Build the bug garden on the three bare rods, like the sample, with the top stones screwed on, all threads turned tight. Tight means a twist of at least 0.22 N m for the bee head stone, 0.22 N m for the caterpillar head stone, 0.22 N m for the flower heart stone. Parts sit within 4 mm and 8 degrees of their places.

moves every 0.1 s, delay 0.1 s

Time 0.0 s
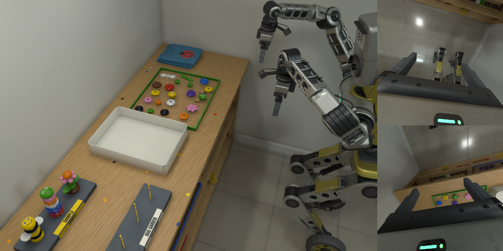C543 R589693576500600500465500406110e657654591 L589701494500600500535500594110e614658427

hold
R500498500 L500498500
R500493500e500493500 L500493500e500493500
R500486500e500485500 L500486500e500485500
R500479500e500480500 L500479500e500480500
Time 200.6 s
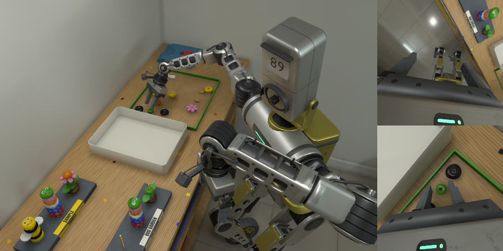C543 R452754557458587473445500584041e540680558 L515668363500600500468500595110e576626328

R500502499500501500500
hold
hold
R501504500
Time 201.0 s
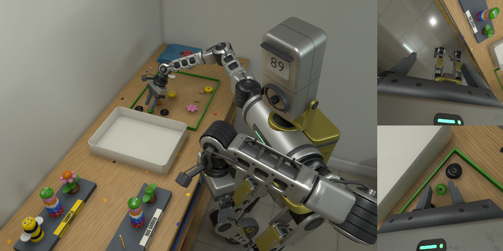C543 R452755557458587473446500584041e540680557 L515668363500600500468500595110e576626328

R501509499
R500513499
R500514500
R500511500
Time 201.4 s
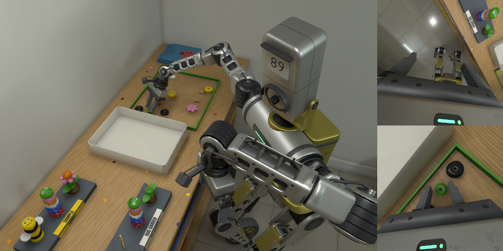C543 R452759557458587473446500584041e539680557 L515668363500600500468500595110e576626328

R500507499
R500503500
hold
hold
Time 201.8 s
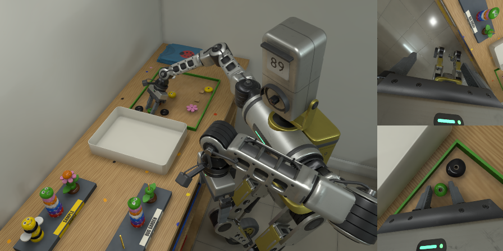C543 R452762556458587473446500584041e537680557 L515668363500600500468500595110e576626328

R500500500500500500492
hold
R500500500500500500492
hold
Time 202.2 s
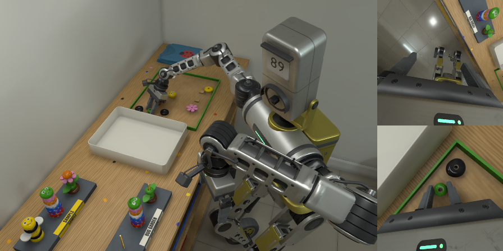C543 R452762557458587473446500584031e537680557 L515668363500600500468500595110e576626328

hold
hold
R500493500500500500492
R500484499
R499472494500499500500e513500502
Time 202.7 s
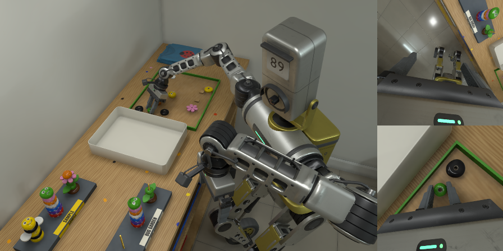C543 R452760556458587473446500584031e537680557 L515668363500600500468500595110e576626328

R498463486e514500503
R495462476500499500500e511499502
R494467466500498500500
R493478457500497500500
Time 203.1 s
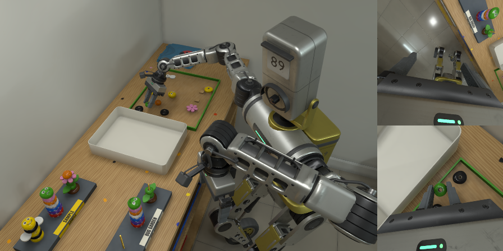C543 R451745549459587473444500583031e543679558 L515668363500600500468500595110e576626328

R495488451499496500500
R495493448499496500500
R496494448500496500500
R498494448500497500500
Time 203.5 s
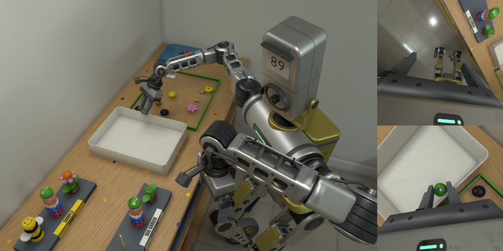C543 R448739527460587470440500580031e541678558 L515668363500600500468500595110e576626328

R499494448499497500500
R501493448499496500500
R502493448500496500500
R504494448500497500500
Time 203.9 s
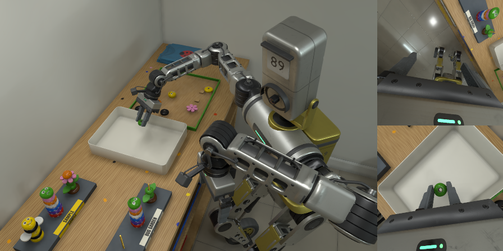C543 R448737504462587468436500577031e533678556 L515668363500600500468500595110e576626328

R506493448500497500500
R507493449500496500500
R508493449499496500500e473499488
R510493449499496500500e472496485 Le500499499
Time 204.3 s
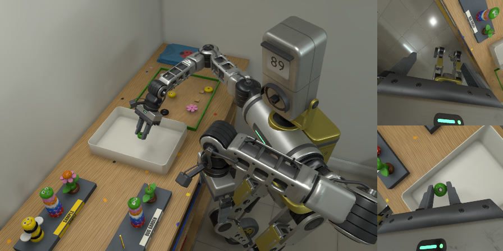C543 R451734481463587466432500573031e523679552 L515668363500600500468500595110e576626328

R512493449500496500500
R513493450500496500500
R515494451500496500500
R517494451500496500500e470495474 Le500501500
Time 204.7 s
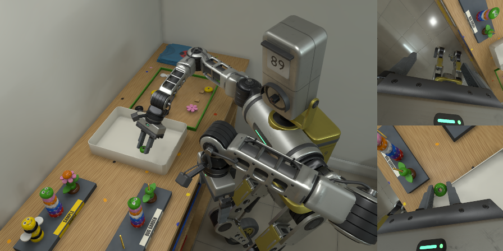C543 R456731459465587464428500569031e510678544 L515668363500600500468500595110e576626327

R517493451499497500500
R518493452500496500500
R519495455500496500500
R515500465500497500500
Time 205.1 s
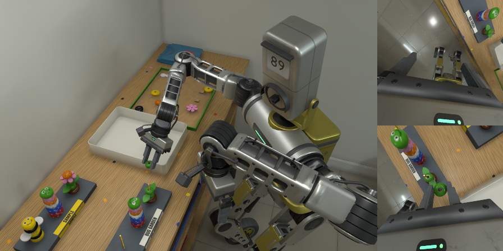C543 R464728438467587462424500565031e497676531 L515668363500600500468500595110e576626327

R509505478
R504506489499499500500
R502506497
hold
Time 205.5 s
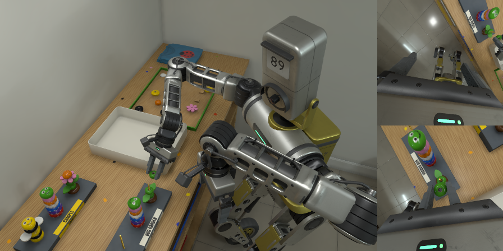C543 R468730429468586461422500563031e491677522 L515668363500600500468500595110e576626327

hold
R499500500
hold
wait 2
R497501497
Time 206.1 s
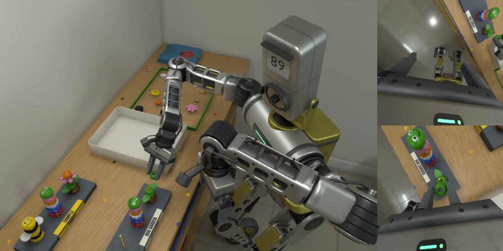C543 R468730429468586461422500563031e491677523 L515668363500600500468500595110e576626327

R494501494e496497491
R491502490
R490503488500500500500
R492504491
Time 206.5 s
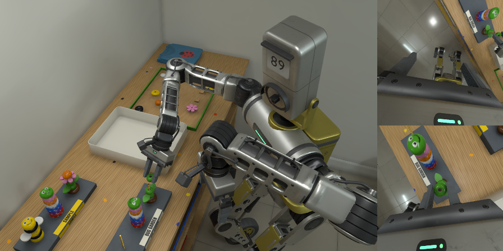C543 R465731426468586461422500563031e490676520 L515668363500600500468500595110e576626327

R495504494
R497504497
R499504499
R500504500
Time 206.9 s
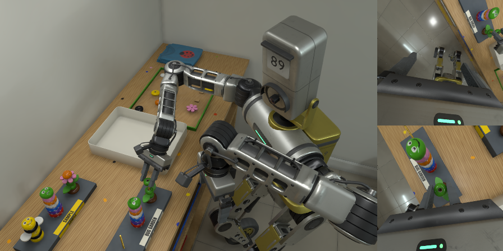C543 R463733424468587461422500563031e488677516 L515668363500600500468500595110e576626327

R500504500
R500505500
R500506500
R500510500
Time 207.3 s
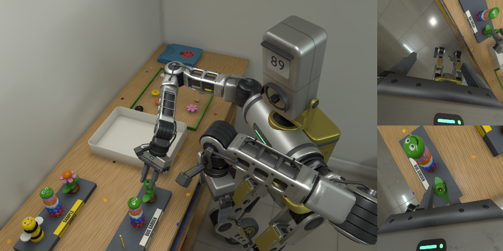C543 R463735424468587461422500563031e488678516 L515668363500600500468500595110e576626327

R500514500
R500514500
R500512500
R500507500
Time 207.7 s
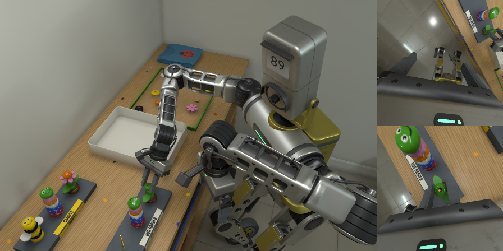C543 R463740424468587461422500563031e488681516 L515668363500600500468500595110e576626327

R500504500
hold
hold
R500500500500500500510
R500500500500500500509
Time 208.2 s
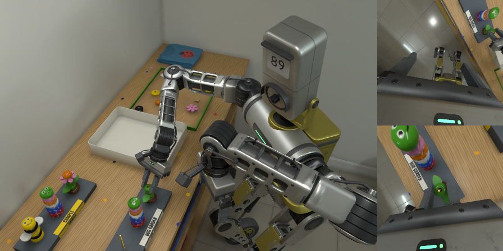C543 R463742424468586461422500563031e488682516 L515668363500600500468500595110e576626327

hold
hold
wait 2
R500493500
R500484501
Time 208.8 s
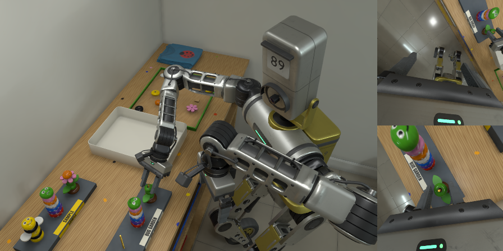C543 R463742424468586461422500563040e488682516 L515668363500600500468500595110e576626327

R497473507500501500500e503485508
R494468517500502500527e507482515 Le500500500
R488479532500504500500
R483495544500506499500
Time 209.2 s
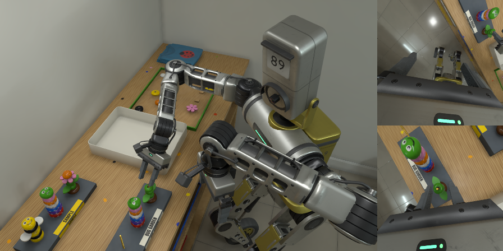C543 R461732427468586461423500564045e489677520 L515668363500600500468500595110e576626327

R481503550500507499500
R483505551500507500500
R486505552500507500500
R489506552501507500500
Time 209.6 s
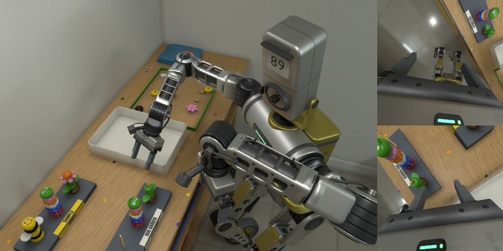C543 R454731448465587464430501571067e500677534 L515668363500600500468500595110e576626327

R492506553501507500500
R496506553500507500500
R499506554500507500500
R501506553500507500500
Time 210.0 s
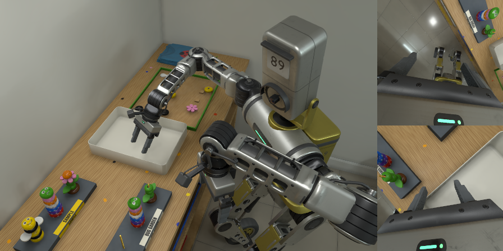C543 R450734471461587469438500578067e514678547 L515668363500600500468500595110e576626327

R505506553500507500500
R508506552500507500500
R512506552501507500500e540501514
R515506551501507500500e542503511 Le500502501
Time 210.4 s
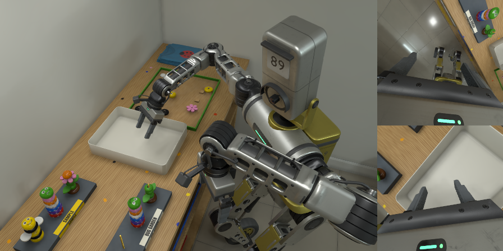C543 R452736495458587473446501584067e531678555 L515668363500600500468500595110e576626327

R518506550500507500500e542502507
R520506549500507500500e543499506
R524507547500507500500e542499503
R527506545500507500500e542500500
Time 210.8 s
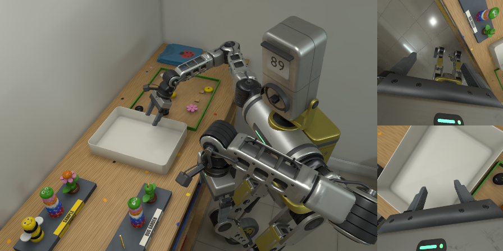C543 R460739517455587478456500590067e549679559 L515668363500600500468500595110e576626328

R530506544500507500500e542501497
R532506543500507500500
R534507540501507500500
R537508537501507499500e540499490
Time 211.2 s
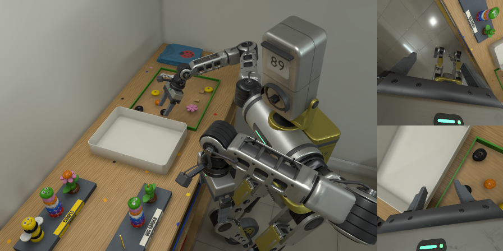C543 R473741537453586482466500594067e568678558 L515668363500600500468500595110e576626328

R540507534500507499500e541501487
R542507533500507500500e540501484
R543508531500507500500
R541509528500507500500e529489484
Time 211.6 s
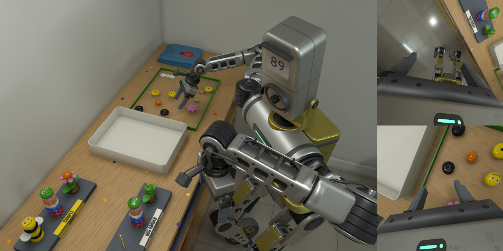C543 R490745552451587488476500597067e586678552 L515668363500600500468500595110e576626328

R529514520500505500500e515485491
R516518511500503500500e503487498
R507515505e496491502
R502509501e494494503
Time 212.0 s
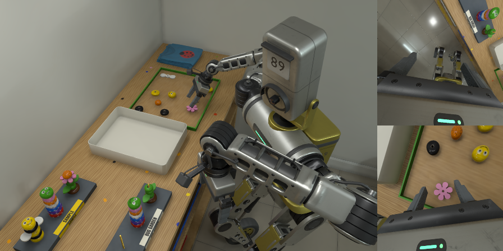C543 R503751561450586492484500599067e594674548 L515668363500600500468500595110e576626328

R500504500e496495502
Re495494502
R500500500
hold
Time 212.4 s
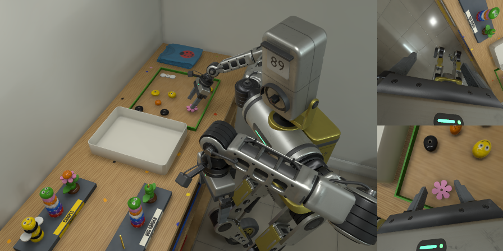C543 R504753562450586492484500599067e592671549 L515668363500600500468500595110e576626327

hold
hold
R500504500
R500509499500499500500e494498503
